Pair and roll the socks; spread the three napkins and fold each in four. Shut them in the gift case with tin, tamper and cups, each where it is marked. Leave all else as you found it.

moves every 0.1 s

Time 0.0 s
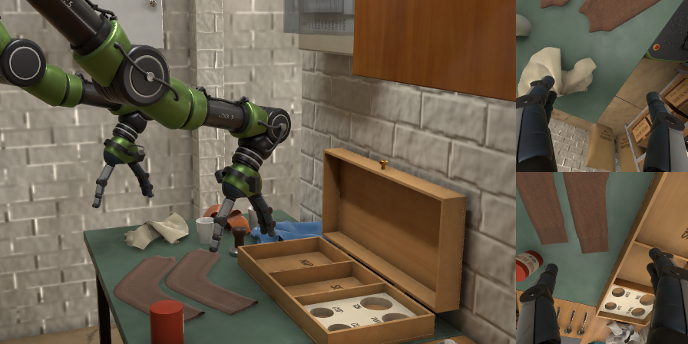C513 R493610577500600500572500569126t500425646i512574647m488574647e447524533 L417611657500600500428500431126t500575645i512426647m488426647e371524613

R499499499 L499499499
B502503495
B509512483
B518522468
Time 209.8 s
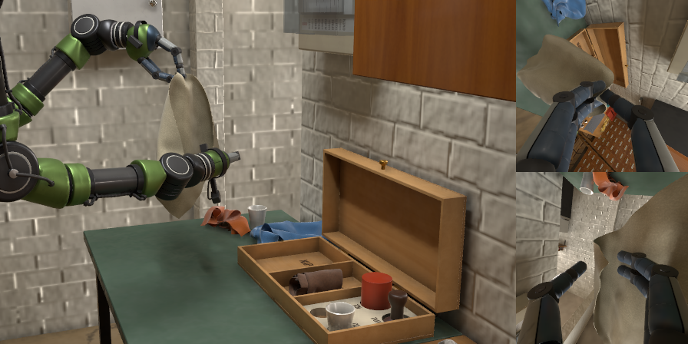C513 R476584634503517598404528498044t500469646i512530647m488530647e393562523 L456534639574564481562423484000t500504645i512496647m488499647e343562618

Rt500505500i500496500m500496500
R499498500i500495500m500495500
R499497501t500506500i500495500
Rt500506500i500495500m500495500
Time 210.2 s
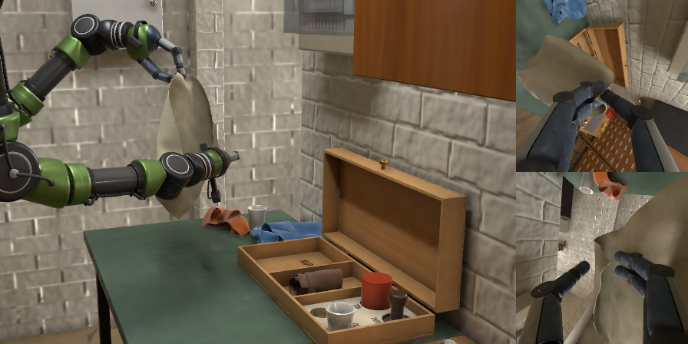C513 R476584634503517598404528498034t500474646i512525647m488525646e394562523 L456534639574564481562423484000t500504645i512496647m488499647e343562618

R499497501t500506500i500495500m500495500
Rt500506500i500495500m500495500
R499498500t500506500i500495500m500495500
Rt500506500i500495500m500495500
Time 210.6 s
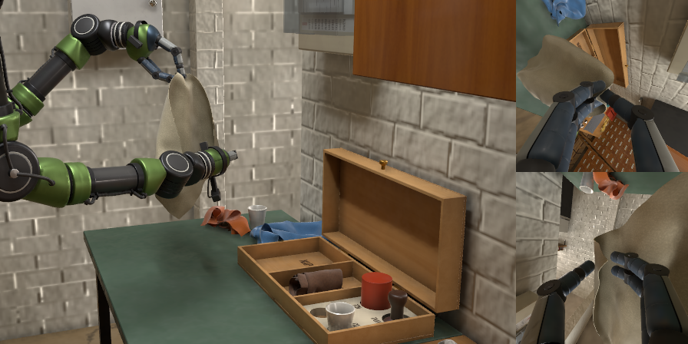C513 R476583634503517598404528498021t500482646i512520647m488520646e394562523 L456534639574564481562423484000t500504645i512496647m488499647e343562618

Rt500506500i500495500m500495500
Rt500506500i500495500m500495500
Rt500506500i500495500m500495500
Rt500506500i500495500m500495500
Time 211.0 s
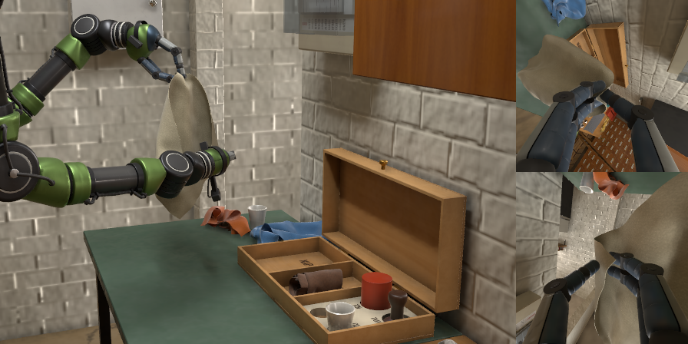C513 R476583634503517598404528498008t500489646i512514647m488514647e394562523 L456534639574564481562423484000t500504645i512496647m488499647e343562618

Rt500506500i500495500m500495500
Rt500506500i500495500m500495500
Rt500506500i500495500m500495500
Rt500506500i500495500m500495500
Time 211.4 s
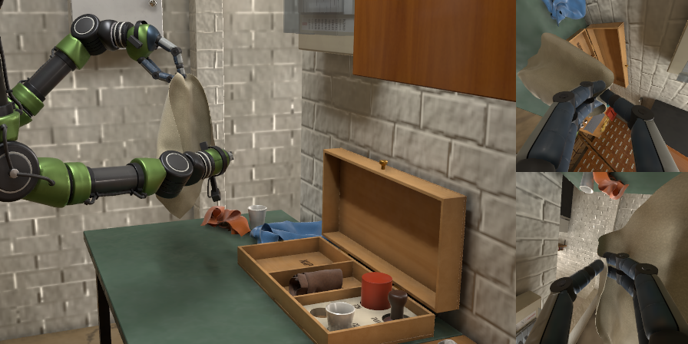C513 R476583634503517598404528498000t500495646i512509647m488509647e394562523 L456534639574564481562423484000t500504645i512496647m488499647e343562618

Ri500495500m500495500
Rt500503499i500493499m500494499
Ri500492499m500493499
Ri500491499m500492499
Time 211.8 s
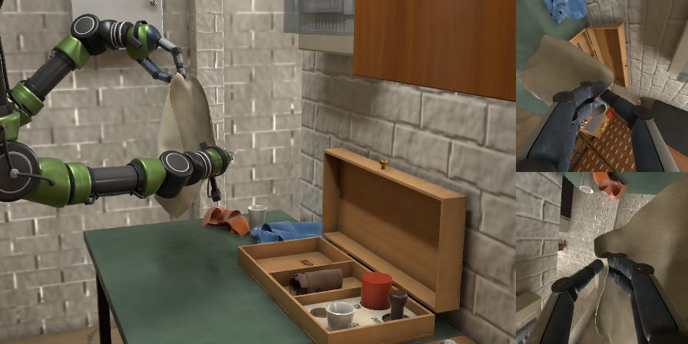C513 R476583634503517598404528498000t500494647i512508648m488507648e394562523 L456534639574564481562423484000t500504645i512496647m488499647e343562618

Rt500506498i500496498m500497499
Rt500515493i500489494m500490495
Rt500524487i500482490m500484491
Rt500528482i500477487m500478488
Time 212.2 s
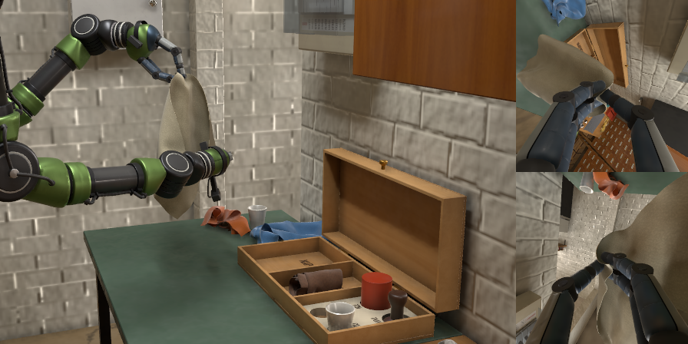C513 R476583634503517598404528498000t500496647i512506648m488505647e394562523 L456534639574564481562423484000t500504645i512496647m488499647e343562618

Ri500477488
Ri500478489m500480490
R499499498499501498500t500525484 L499500499503501500500
R500499496498501497500 L500501499507502499500
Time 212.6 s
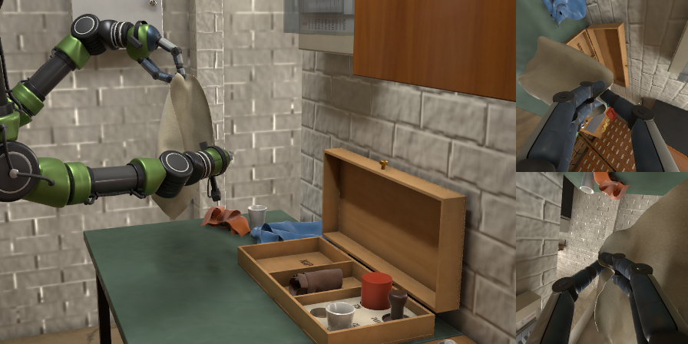C513 R476583634504518598404529498000t500497646i512505647m488505647e394562523 L456534639574564481562424483000t500504645i512496647m488499647e343562618

R500499494497501495500 L500502499512504499500
R502498491496501494500 L501504499517506498500
R502498489495502492500 L501505499520508498500
R502499488495502492500 L501506500522509498500
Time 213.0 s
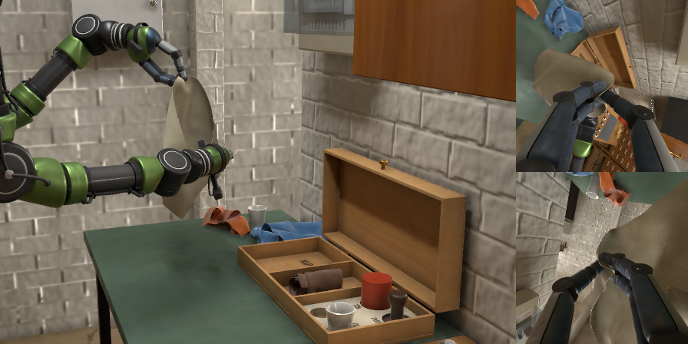C513 R477583631507522597407536498000t500497646i512505647m488505647e392562522 L457535639574566489559428464000t500504645i512497647m488498647e343562619

R502499488494502491500 L501506500522509498500
R502498488494502491500 L501505500522509498500
R503497488494502491500 L502505499522509498500
R503498487494502492500 L502506499522509498500
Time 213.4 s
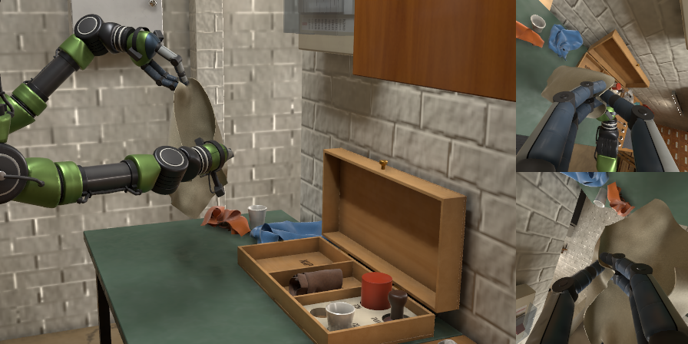C513 R478583627512528595411545498000t500497646i512505647m488505647e390562520 L458538639575566498552439440000t500504645i512497647m488498647e344562619

R503498487495502492500 L502506499522509498500
R502498487495501491500 L501506499522509497500
R502497487495501491500 L501506500522509497500
R502497486494502491500 L501507500522509498500
